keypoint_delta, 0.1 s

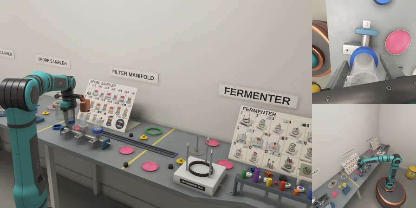R -501 631 1500, 0 100 0, 18 0 98, 70. Base. Camera 745, 1 33 94, 100 -3 0

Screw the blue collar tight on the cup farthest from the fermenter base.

R500500499556501508443501493 B500500500
